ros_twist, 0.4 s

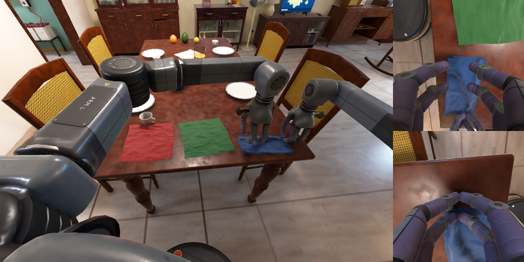R 769 -208 793, 0 0 -100, -91 -41 0, 0, tips 22 -5 177, 22 10 177, -22 8 177, -22 -10 177. L 638 -22 871, 0 0 -100, 89 46 0, 35, tips 22 27 175, 22 -27 176, -22 -27 176, -22 27 176. Camera 125 29 1374, 64 25 -72, 36 -93 0

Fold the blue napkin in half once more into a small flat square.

right_twist: {linear: {x: 0.002, y: -0.002, z: -0.003}, angular: {x: 0.00, y: 0.00, z: 0.00}}
right_gripper: {position: 0.000}
right_thumb: {thumb_x: 0.000, thumb_y: 0.000, thumb_z: 0.000}
right_index: {index_x: 0.000, index_y: 0.000, index_z: 0.000}
right_middle: {middle_x: 0.000, middle_y: 0.000, middle_z: 0.000}
right_ring: {ring_x: 0.000, ring_y: 0.000, ring_z: 0.000}
left_twist: {linear: {x: 0.000, y: 0.000, z: 0.000}, angular: {x: 0.00, y: 0.00, z: 0.00}}
left_gripper: {position: 0.035}
left_thumb: {thumb_x: 0.000, thumb_y: 0.000, thumb_z: 0.000}
left_index: {index_x: 0.000, index_y: 0.000, index_z: 0.000}
left_middle: {middle_x: 0.000, middle_y: 0.000, middle_z: 0.000}
left_ring: {ring_x: 0.000, ring_y: 0.000, ring_z: 0.000}
